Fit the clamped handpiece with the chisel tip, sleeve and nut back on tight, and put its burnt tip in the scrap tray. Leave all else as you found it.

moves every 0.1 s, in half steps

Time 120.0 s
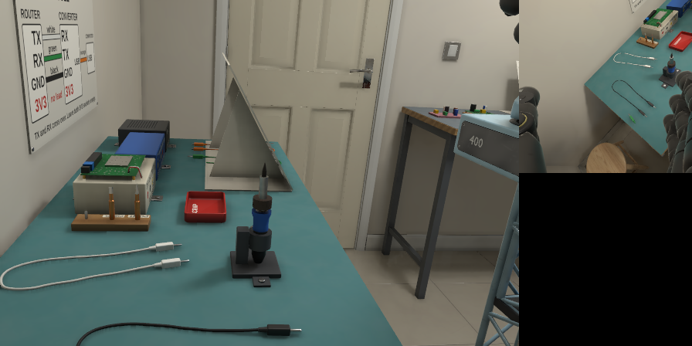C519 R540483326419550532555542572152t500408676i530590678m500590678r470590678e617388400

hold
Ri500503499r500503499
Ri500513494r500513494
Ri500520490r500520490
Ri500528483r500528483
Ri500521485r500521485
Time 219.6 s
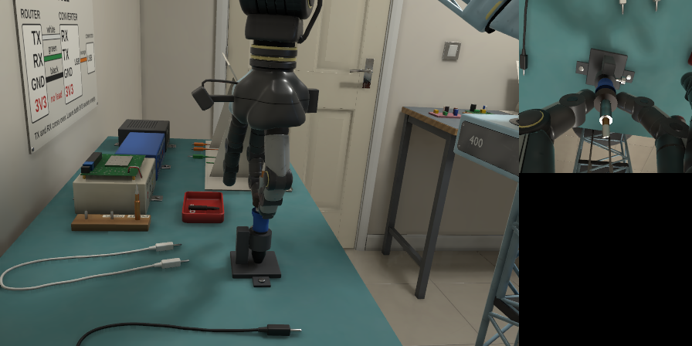C519 R505557394500600500482500598021t500477675i530595676m500521677r470595676e543440492

R496498500500590502500
R496498500498590500500
R496498500498590500500
R498498500500592500500
R498498500500592500500
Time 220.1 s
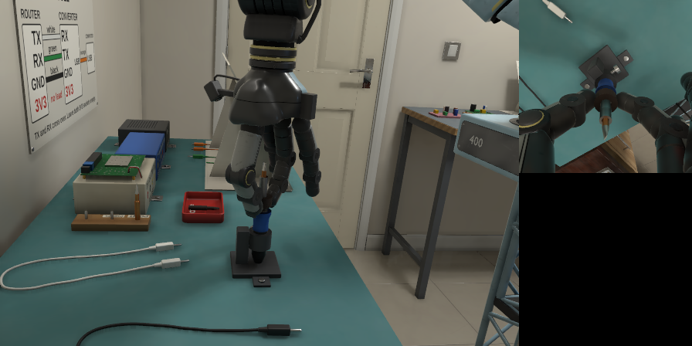C519 R505558394501600500562500579020t500477675i530595676m500521677r470595676e548429483

R498498502500592502500
R498498502500592502500
R498498502500594500500
R498498502500596500500
R498498502500596500500
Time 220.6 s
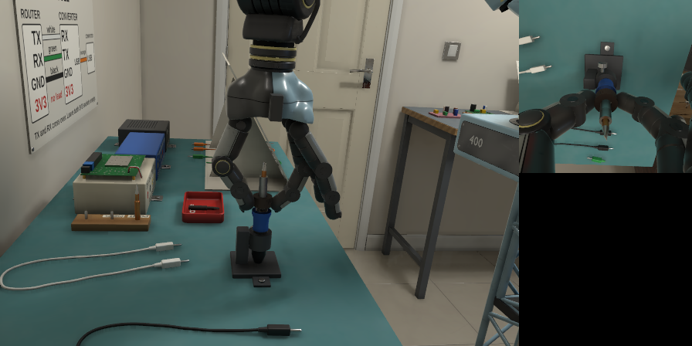C519 R505558394500600500600500503020t500478675i530595676m500521677r470595676e553417471

R498498502500596500500
R500498502500596500500
R500498502500598500500
R500498502500600500500
R500498502500600500500e522474453
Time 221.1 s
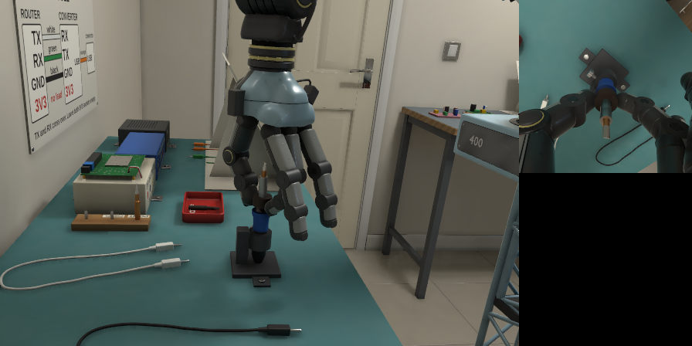C519 R505558394500600500563499423020t500478675i530595676m500521677r470595676e559409458

R502498502500600500500
R502498500500600500500
R502498500502600500500
R502498500500598500500
R502498500500598500500
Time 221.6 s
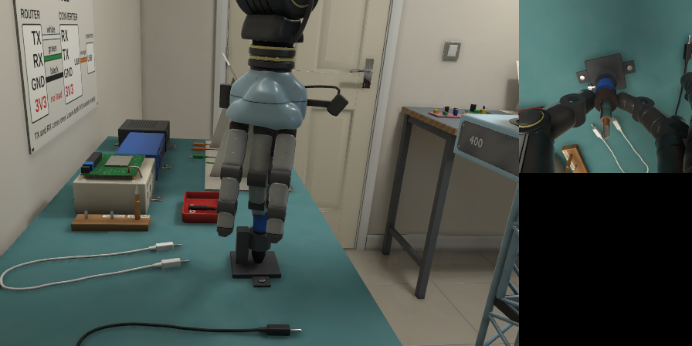C519 R505558394500600500476500403020t500478675i530595676m500521677r470595676e564403445

R502498498500598500500t500515495m500478492
R500498498500580500500t500506498m500490497
R500498498500554500500t500500499m500500501
R500498498500526500500t500500499m500501500
R500498498500508500500t500500499
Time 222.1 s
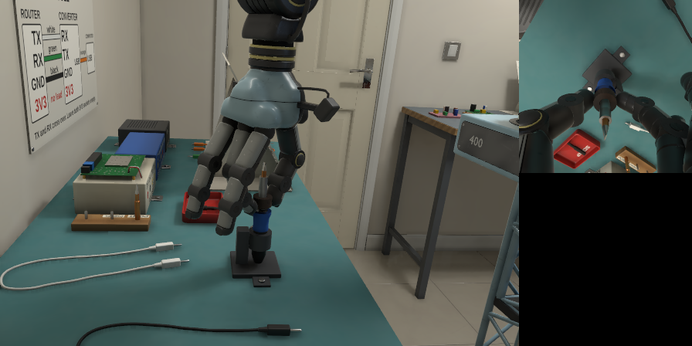C519 R505558394500600500430500428025t500475676i530595676m500523678r470595676e567401438

Rt500500499m500501499
Rt500499500m500502500
Rt500497500m500504500
R500500500m500503500
R500500500500494500500
R500500500500470500500t500498500i500510495m500501500r500510495
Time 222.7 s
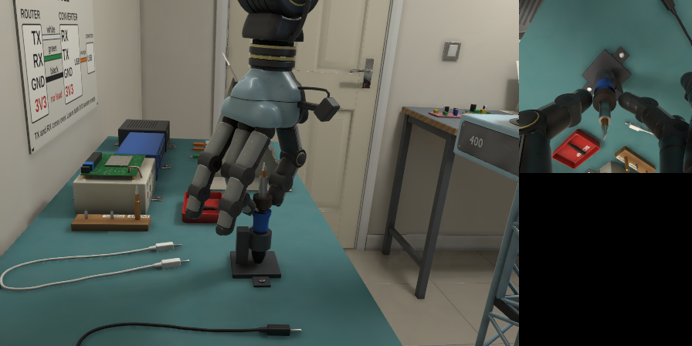C519 R505557394500600500431500427031t500472675i530595676m500526678r470595676e567401438

R502500500500444500500i500517491m500501500r500517491
R500502502502420500500i500519489m500501500r500521487
R500502502502406500500i500515489r500518487
R500500500500400500500i500511491m500501500r500512490
R500498500500400500500t500499500i500510492r500508494
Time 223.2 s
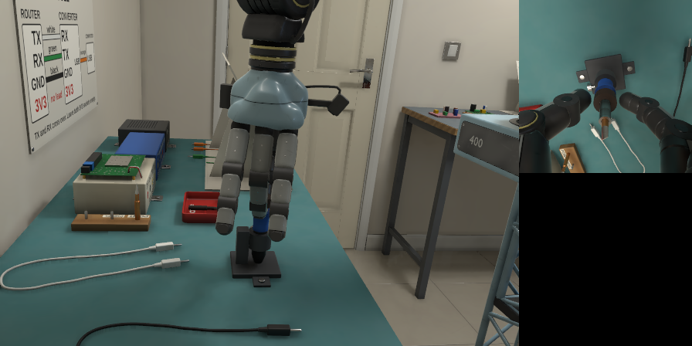C519 R505558394500600500498500400034t500470675i530617663m500527678r470620661e564403446

R500500500500400500500
R500502500500400500500r500502498e478524553
R500502502500400500500i500501499
R498500502500400500500r500502498
R500500498500402500500r500504496
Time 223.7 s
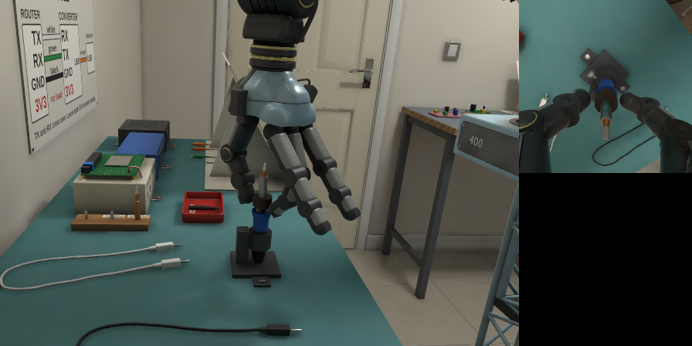C519 R505558394500600500579500439035t500470676i530624658m500528678r470621660e559409459

R500500500500402500500
R500500500500404500500i500502498
R500500500500404500500
R500502500502404500500
R500502500502406500500i500503497
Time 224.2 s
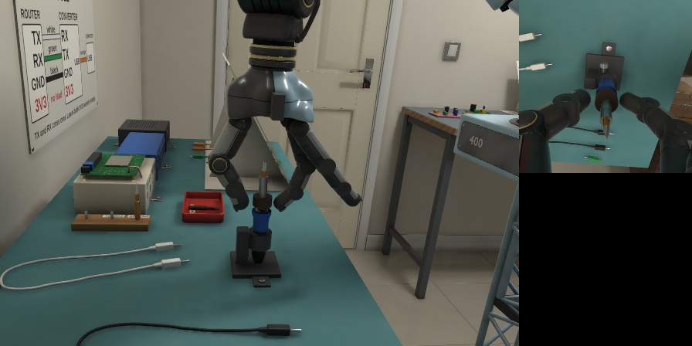C519 R505557394500600500599500516035t500470676i530623659m500528678r470622660e553418472

R500500500500406500500e476546549
R500500500500406500500
R500500500500408500500
R500500498500410500500
R500500500500410500500
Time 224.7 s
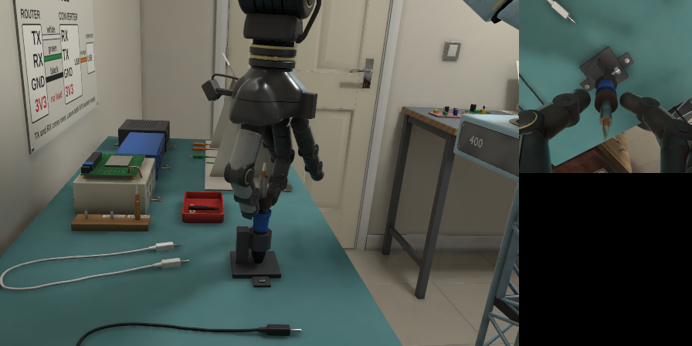C519 R505557394500600500551500586035t500470676i530622659m500528678r470622660e548430484

R502502502500410500500
R502502500500410500500
R500500498500412500500
R500500500502412500500
R500500500502412500500
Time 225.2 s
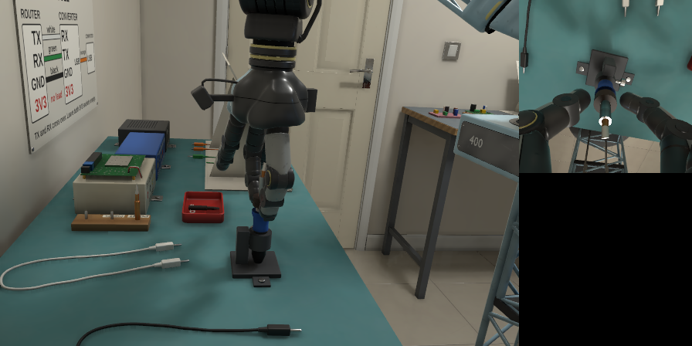C519 R505557394500600500462500593035t500470676i530622659m500528678r470622660e543441493

R500500500500412500500e483548525
R502500500500414498500
R502502502500414498500
R500502500500414500500
R500500500500416500500
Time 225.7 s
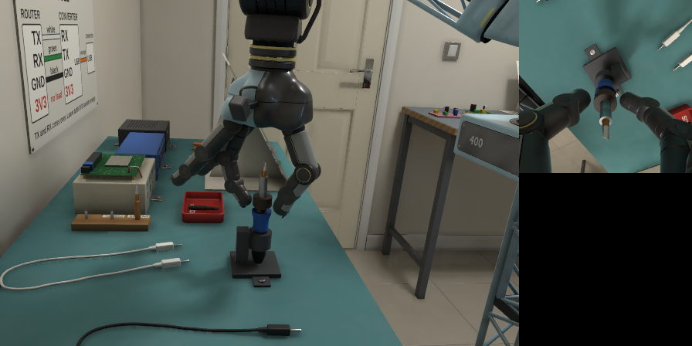C519 R505557394500600500407500536035t500470676i530622659m500528678r470622660e539453499

R500500500502416500500
R500500498500416500500e488540514
R500500500500416500500
R500500502500416500500
R500500500500416500500
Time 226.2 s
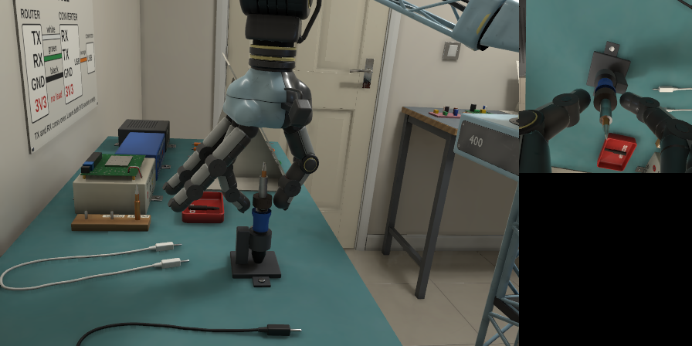C519 R505557394500600499408500460035t500470676i530622659m500528678r470622660e537462502

R500500500502416500500e490536508
R500500500502416500500
R500500500500422500500t500502500i500502498m500498500r500503497
R500500500500440500500t500504500m500496500
R500500500500464500500
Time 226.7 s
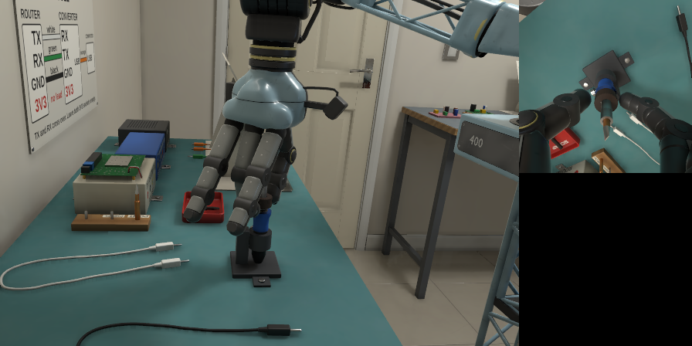C519 R505557394500600499457500410032t500471675i530622660m500526678r470621660e535470505

R500500498502490500500t500504500m500496500
R500500500502516500500t500504500m500496500
R500500500500542500500t500504500m500496500e502490498
R502500500500562500500t500502499m500495498r500503497
R502500500500576500500t500510497i500499500m500484494r500500499
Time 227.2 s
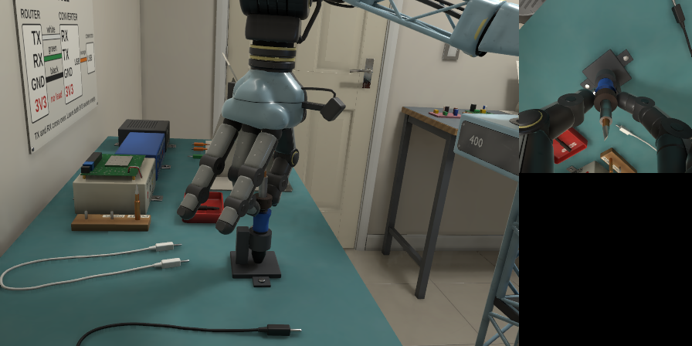C519 R505557394500600500439500421024t500475676i530621660m500522678r470621661e535468504

R500500500500582500500t500517493i500496503m500473488r500497503
R500500500498584500500t500518493i500493505m500471487r500494504
R500498500498584500500t500519492i500495504m500470487r500494504e508472492
R500498500500584500500i500497502m500471487r500493505
R500498500500586500500i500499501r500492505
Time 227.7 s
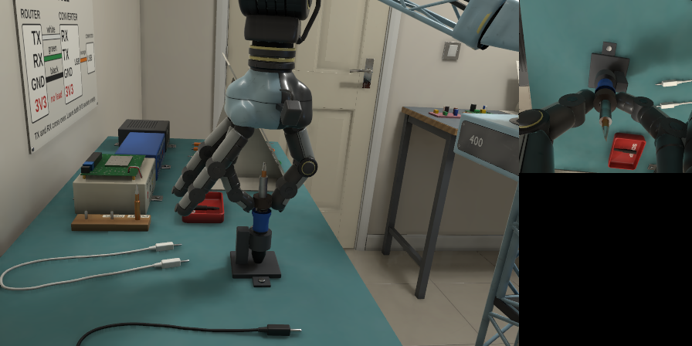C519 R505558394500600500401500486020t500477675i530610669m500520677r470612667e537459501

R500498500500588502500r500492505
R500498500500588502500i500497502r500493504e510466486
R500498498500586500500i500498501r500493504
R500498500498586500500
R500498500498588500500i500498501r500495502
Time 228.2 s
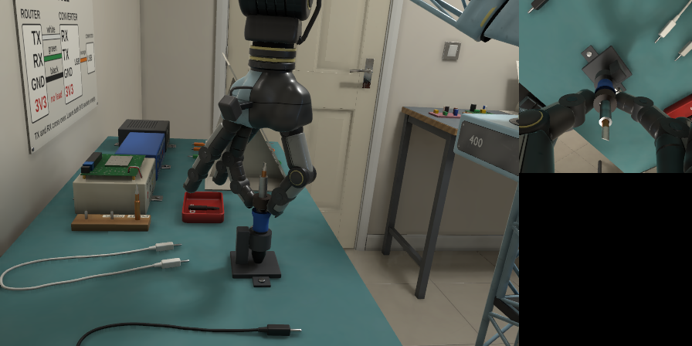C519 R505558394500600500422500562020t500477675i530607671m500520677r470601674e540449497

R500498500500588500500i500496502
R498498498500588500500r500497501
R498498498500588502500i500496502r500497501
R498498500500588502500i500496502
R498498500500588500500
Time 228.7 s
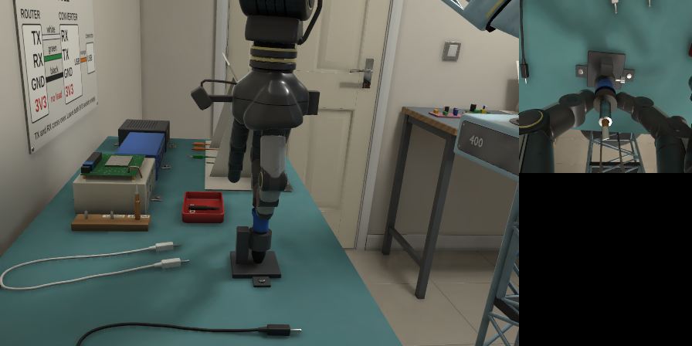C519 R505558394500600500484500599020t500477675i530602673m500520677r470596676e544437490

R498498500498590500500i500496502e517462473
R498498500498592500500
R498498500500592500500
R498498500500590500500i500497501
R498498500500590502500
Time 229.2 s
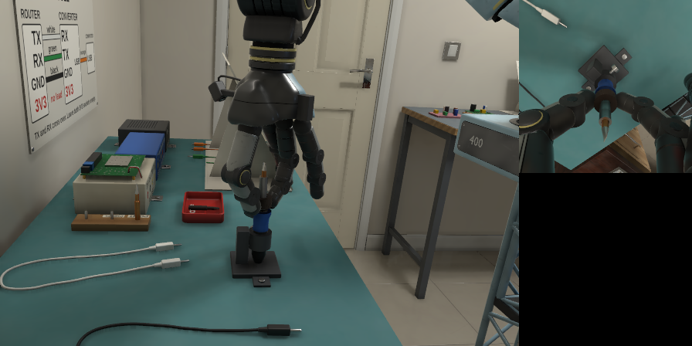C519 R505558394500600500569500572020t500477675i530598675m500521677r470595676e549426481

R498498500500592502500
R498498500500594500500i500498501
R498498500500596500500
R498498502500596500500
R498498500500596500500e521468457
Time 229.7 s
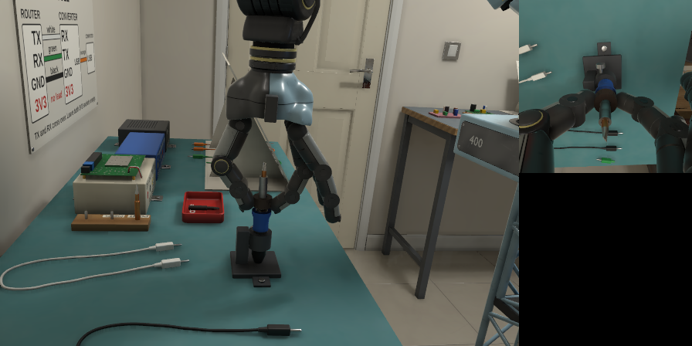C519 R505558394500600500600500492020t500477675i530594677m500521677r470595676e555415468

R498498502500598500500
R498498502500598500500
R500498500500600502500
R500498500500600502500
R500498500500600500500
